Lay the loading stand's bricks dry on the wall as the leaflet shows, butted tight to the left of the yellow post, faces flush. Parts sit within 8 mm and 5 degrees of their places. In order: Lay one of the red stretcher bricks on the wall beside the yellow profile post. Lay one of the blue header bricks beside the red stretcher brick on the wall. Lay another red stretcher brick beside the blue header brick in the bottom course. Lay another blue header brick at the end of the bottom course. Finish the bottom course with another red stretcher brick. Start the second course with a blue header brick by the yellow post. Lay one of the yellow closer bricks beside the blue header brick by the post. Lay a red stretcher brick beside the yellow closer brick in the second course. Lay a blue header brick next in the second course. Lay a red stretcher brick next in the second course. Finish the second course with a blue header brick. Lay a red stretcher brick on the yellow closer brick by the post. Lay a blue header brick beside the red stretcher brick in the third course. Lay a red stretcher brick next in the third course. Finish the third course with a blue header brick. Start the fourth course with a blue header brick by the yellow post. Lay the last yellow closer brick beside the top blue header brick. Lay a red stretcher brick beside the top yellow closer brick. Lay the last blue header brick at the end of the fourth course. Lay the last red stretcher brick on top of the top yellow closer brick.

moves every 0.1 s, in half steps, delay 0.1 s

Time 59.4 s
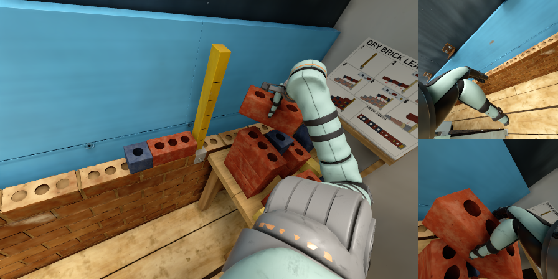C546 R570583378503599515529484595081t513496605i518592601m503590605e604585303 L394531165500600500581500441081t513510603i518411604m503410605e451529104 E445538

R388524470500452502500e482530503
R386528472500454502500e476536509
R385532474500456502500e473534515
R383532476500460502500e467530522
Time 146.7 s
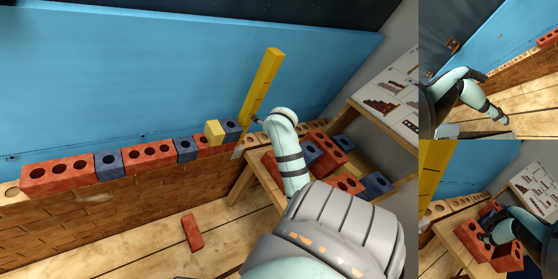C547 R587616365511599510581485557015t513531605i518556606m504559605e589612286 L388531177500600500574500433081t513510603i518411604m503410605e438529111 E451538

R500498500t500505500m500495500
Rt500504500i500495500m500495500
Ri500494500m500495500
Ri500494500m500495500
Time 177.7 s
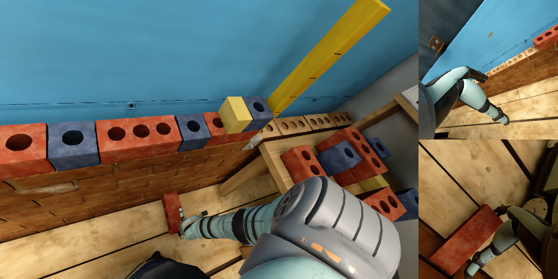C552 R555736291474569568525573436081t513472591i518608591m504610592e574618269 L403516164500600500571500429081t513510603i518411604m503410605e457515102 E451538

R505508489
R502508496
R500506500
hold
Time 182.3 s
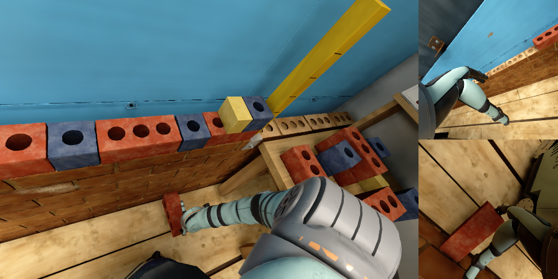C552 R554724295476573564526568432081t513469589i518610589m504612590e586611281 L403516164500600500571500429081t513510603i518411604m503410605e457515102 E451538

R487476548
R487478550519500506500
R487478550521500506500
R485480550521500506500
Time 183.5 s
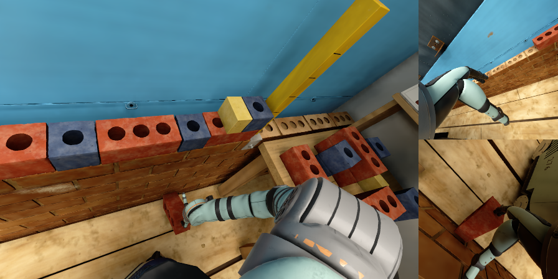C552 R551711301475570567525571435081t513469589i517606592m504609591e595604285 L403516164500600500571500430081t513510603i518411604m503410605e457515102 E451538

R488498543i501481508m500473509
R488502539521500506500i501482508
Ri501483507m500474509
Ri501484507
R490502539i501485507m499475509
R490500539523502506500i501486507
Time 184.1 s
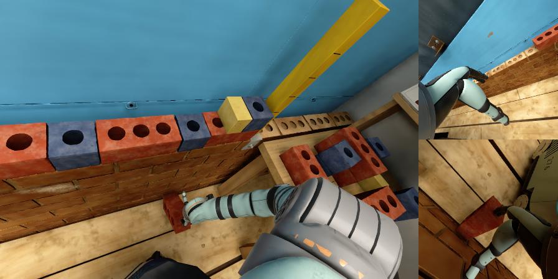C552 R551710302474570567525572435081t513469589i517606593m504609591e596604285 L403516164500600500571500430081t513510603i518411604m503410605e457515103 E451538

R488498541525502508500i502487507m499475510
R488494543527500507500i502487506m499475510
R486490546529500507500i502487506
R486490548531500507500i502488506
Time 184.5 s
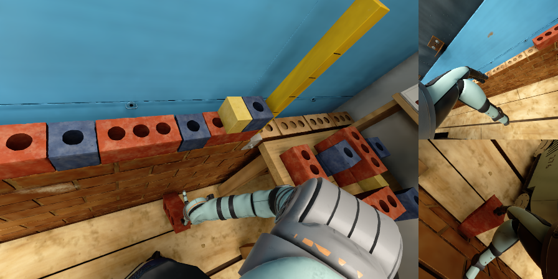C552 R551708303474568569524574437081t513469589i518607592m504612590e597603285 L403516164500600500571500430081t513510603i518411604m503410605e457515103 E451538

R486490548531500509500
R486492548531502509500i501490506
R488494545533504509500i501491505m499472511
R490496543533504511500
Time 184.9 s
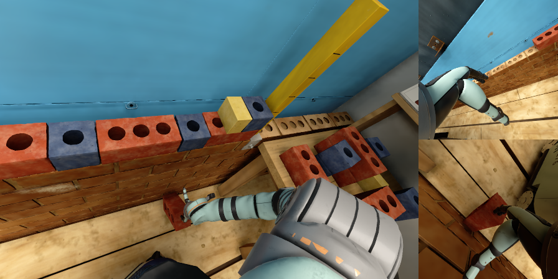C552 R550705306471561573523579443081t513469589i518606592m503612590e599603283 L403516164500600500571500430081t513510603i518411604m503410605e457515103 E451538

R490500539531506511500i502494503m500473510
R493502529531506511500i501502500m500481507
R494494525531502509500i500509497m500511497
R493494527527500509500i500512495m501523492
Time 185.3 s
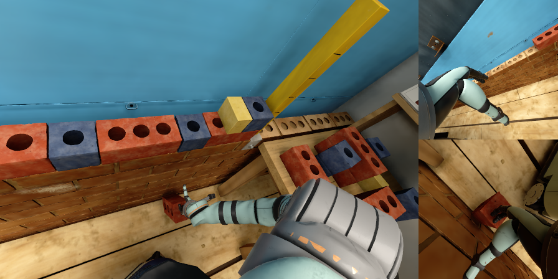C552 R548703310469550581519586453081t513469589i519596597m503585600e599604278 L403516164500600500571500430081t513510603i518411604m503410605e457515103 E451538

R494496523525500510500i500513494m501522491
R496496520525500508500i499515492 L504494502
R496498520525500508500i499515491m500514493
R494500521523500508500i499515490m500513493
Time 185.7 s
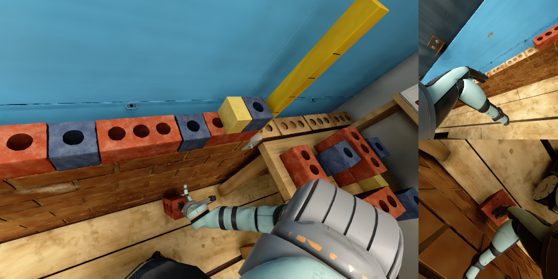C552 R547700313467538586514592464081t513469589i519601595m503602595e599606273 L403516164500600500571500430081t513510603i518411604m503410605e457515103 E451538

R496500518521500508500i499516489m500514493
R496502518521500508500i498516489m500514493
R496502516519500506500i498516488m500514493
R495504515517500506500i498516487
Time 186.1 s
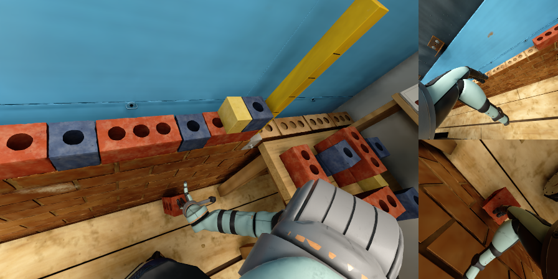C552 R546699317466527590510596475081t513469589i519605594m503606592e598607269 L403516164500600500571500430081t513510603i518411604m503410605e457515103 E451538

R497504514517500506500i498516485m501513492
R497504508513500505500i498516485m501513492
R498504504508500503500i498516484m501514492
R500506502506502503500
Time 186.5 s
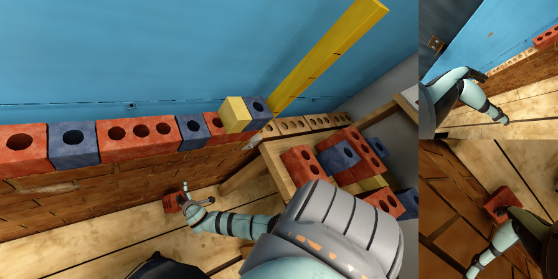C552 R545698319465519592507598483081t513469589i518608592m503609591e596609267 L403516164500600500571500430081t513510603i518411604m503410605e457515103 E451538

Ri498515485
Ri498515485
Rm501513492
R502506498
R501500494i497515485m501513492
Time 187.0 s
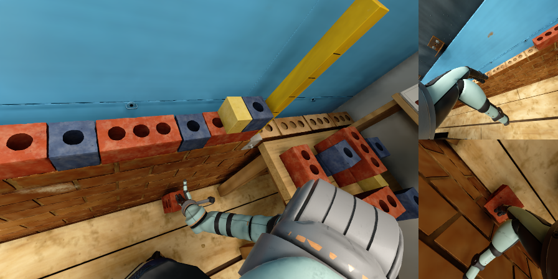C552 R545698320465517592506599485081t513469589i518609590m503610591e596609267 L403516164500600500571500430081t513510603i518411604m503410605e457515103 E451538

R503494490m501513492
R505486487
R505478489500500500500i499510489m500509494
R505466489496500498500i500504496m500504498
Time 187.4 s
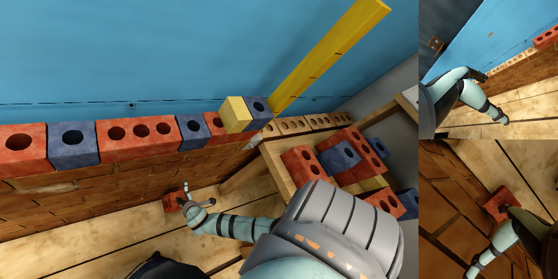C552 R545696317465517592506599484081t513469589i516622579m504620585e598608264 L403516164500600500571500429081t513510603i518411604m503410605e457515102 E451538

R505454485492500499500t500503503i502489512m499490508
R506450479486500497500t500504503i502487513m499488507
R508450475482500496500t500509506i501484513m500487507
R511450469475500494500t500503502i501490507m500492505
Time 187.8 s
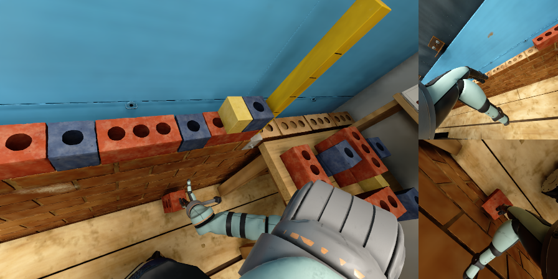C552 R547687313466526590509597476081t513471591i517613588m503612590e605602265 L403516164500600500571500429081t513510603i518411604m503410605e458515102 E451538

R513454465471500493500t500504503i500489508m500492506
R510462463471500491500t500506505i500490508m500489509
R510468463471500491500i500490507m500488508
R511472467473500493500t499506504i500493505m500492505
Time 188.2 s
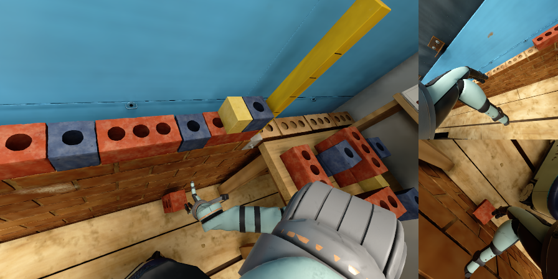C552 R550678304469549581518587454081t513479597i518598599m504599600e614592272 L403516164500600500571500429081t513510603i518411604m503410605e457515102 E451538

R509478471477500494500t499505503i500495503m500494503
R506486477483500496500t500505503i500497502
R505492485490500497500t500504501i500494502m500496501
R503496494t500495497i500499501m500499501
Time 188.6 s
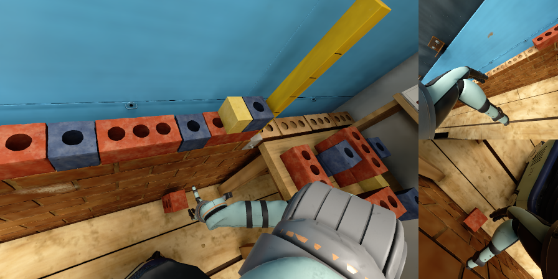C552 R552675299472560575521580444081t513485601i517593602m504593603e616589275 L403516164500600500571500429081t513510603i518411604m503410605e457515102 E451538

R502498498498500500500t500501500
Rt500512504i500494502m500497501
Rt500499500i500500499m500501500
Rt500498499i500502499
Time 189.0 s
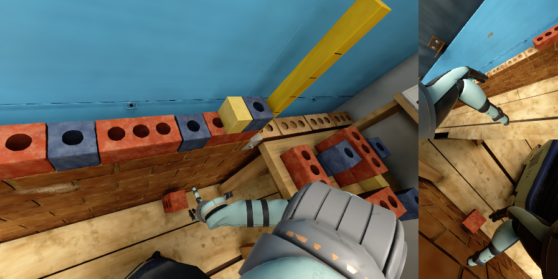C552 R552675299472562574522579442081t513490603i517589604m504591604e616588275 L403516164500600500571500429081t513510603i518411604m503410605e457515102 E451538

R498504498498508504500t500496499
R492516497492530517500
R483532494483558534500
R475548492477586548500
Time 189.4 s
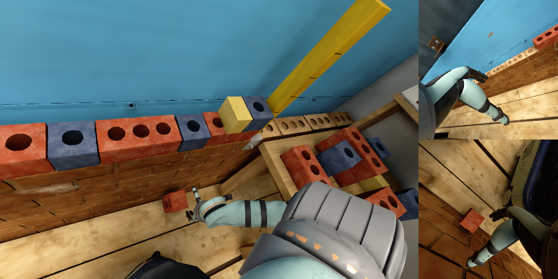C552 R551678298479563574505577436081t513486602i517593602m504593604e615590274 L403516164500600500571500429081t513510603i518411604m503410605e457515102 E451538

R467556493470612563500
R464556498465632576500
R469550507462648584500
R481542514462656588500
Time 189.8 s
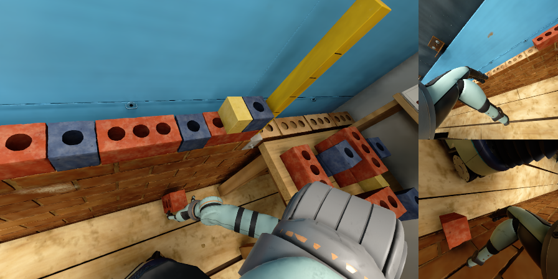C552 R545691297507581558419539456081t513486602i517593602m504593604e610598259 L403516164500600500571500429081t513510603i518411604m503410605e457515102 E451538

R500536518468656585500
R524528516476646581500
R543522508485630570500e446516441
R550518497491608555500e449512449
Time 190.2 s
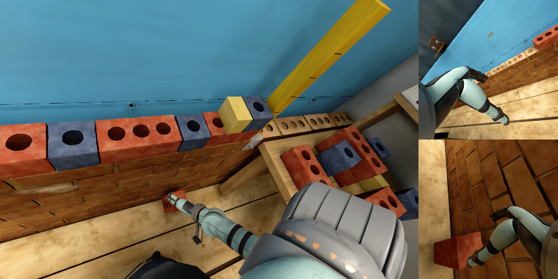C552 R546699299498597524421484559081t513486602i517593602m504593604e599605242 L403516164500600500571500429081t513510603i518411604m503410605e457515102 E451538

R543514490496578541500e460508462
R527508491500544522500e474506478
R512502497501518506500e487504489
Re494500497
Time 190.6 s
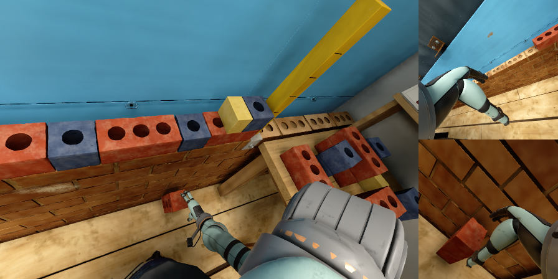C552 R553702299485596523465473590081t513486602i517593602m504593604e592607233 L403516164500600500571500429081t513510603i518411604m503410605e457515102 E451538

hold
hold
R499506506t500498499i500502499m500502499
R497514512t499493496i500506496m500506496
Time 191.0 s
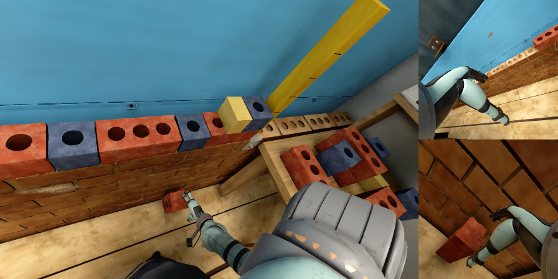C552 R553702299486596523465473590081t513486602i517593602m504594604e591607233 L403516164500600500571500430081t513510603i518411604m503410605e457515102 E451538

R496520518m500506496
R494522523500500502500
R494524523t501498499
R496524522
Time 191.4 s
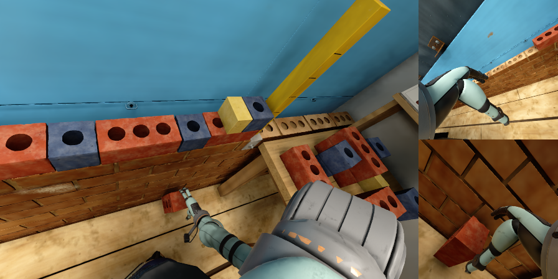C552 R551707303485596523465473590081t512480598i518599598m504600600e590610239 L403516164500600500571500429081t513510603i518411604m503410605e457515102 E451538

R496520520
R495516515
R499508508
hold
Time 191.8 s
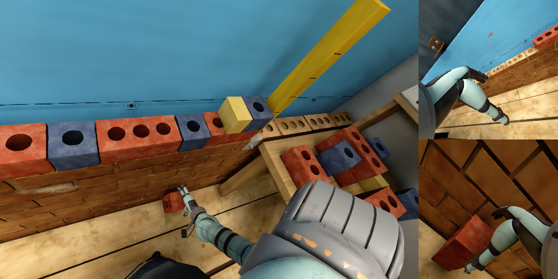C552 R550712307485596523465473590081t513479598i518599598m504600600e587613246 L403516164500600500571500429081t513510603i518411604m503410605e457515102 E451538

hold
hold
R502504504500504498500
R505512508498506498500
R503518508
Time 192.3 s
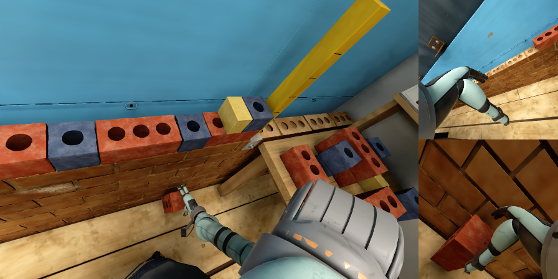C552 R550713308486596523466473590081t513479598i518599598m504600600e585614247 L403516164500600500571500430081t513510603i518411604m503410605e457515102 E451538

R501520506
R498522504
R498524502
R498524502
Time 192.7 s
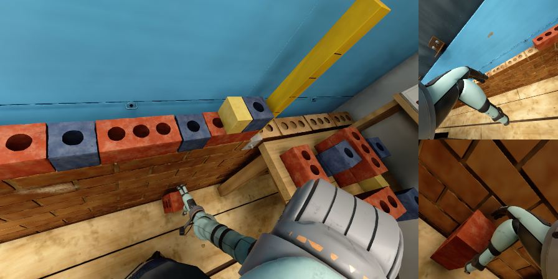C552 R550717309486596523468474591081t513479598i518599598m504600600e582616252 L403516164500600500571500429081t513510603i518411604m503410605e457515102 E451538

R500522504
R500518504
R498512502
R500508502
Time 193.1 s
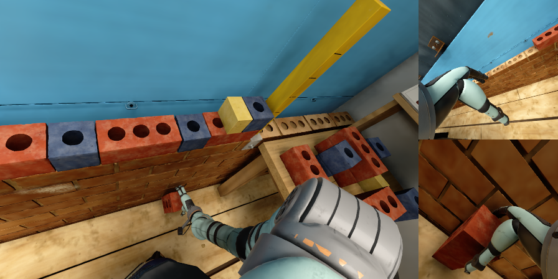C552 R550723310486596523468474591081t513479598i518599598m504600600e576618259 L403516164500600500571500429081t513510603i518411604m503410605e458515102 E451538

hold
R500500500
hold
hold
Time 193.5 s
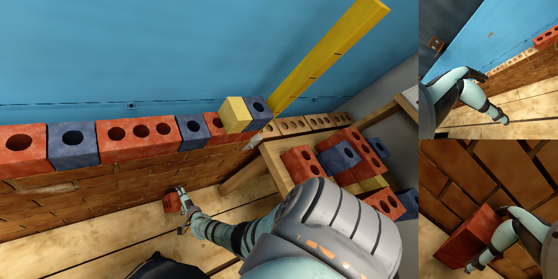C552 R550724310486596523468474591081t513479598i518600598m504600600e574619262 L403516164500600500571500429081t513510603i518411604m503410605e458515102 E451538

Rt500503501m500497502
Rt500506503m500494503
hold
Rt500501500m500495503
Rt500497498m500496503
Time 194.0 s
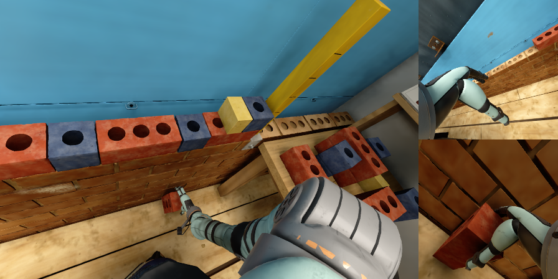C552 R550724310487596523468474591081t513484600i518601597m504595602e574619261 L403516164500600500571500429081t513510603i518411604m503410605e458515102 E451538

Ri500499501m500495503
Rt500503501i500496502m500498500
Rt500519505i500487505m500493500
Rt501533507i500478507m500488501
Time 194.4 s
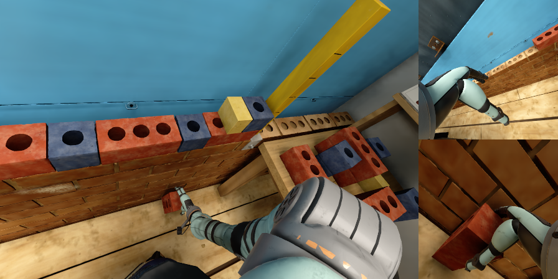C552 R550724310487596523468474591081t513483599i518600598m504592604e574619262 L403516164500600500571500429081t513510603i518411604m503410605e458515102 E451538

Rt502535504i499476506m500487501
R502500498t501528502i499476506m500484501
hold
R500502498m500484501
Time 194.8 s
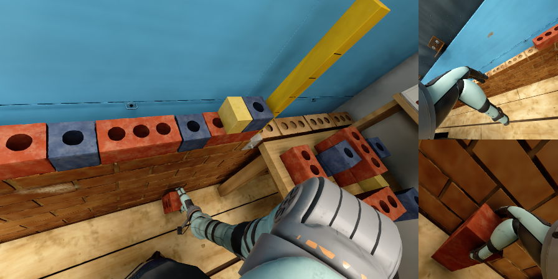C552 R550724310486596523467474591081t513496603i517595599m504589604e574619262 L403516164500600500571500430081t513510603i518411604m503410605e458515102 E451538

R500504498
R502504498
hold
R500504498
hold
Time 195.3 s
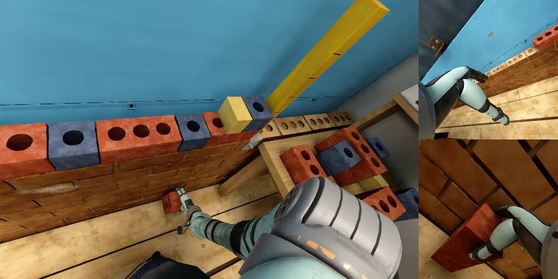C552 R550724311486596523468474591081t514495604i517594600m504589604e573619263 L403516164500600500571500430081t513510603i518411604m503410605e458515102 E451538

Rt498527501i500478505
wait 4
R502502496
R502498496
R502494496
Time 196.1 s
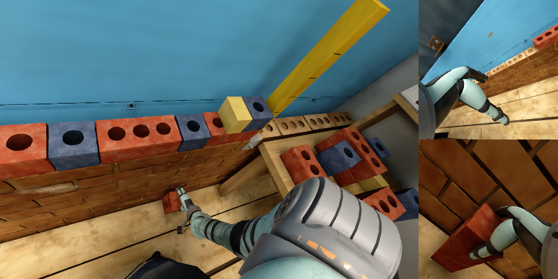C552 R550724311486596523468474591081t513495604i518594599m504589604e573619263 L403516164500600500571500430081t513510603i518411604m503410605e458515102 E451538

R502492496
R501488494
R501482494t498526500m501484501
R502476496
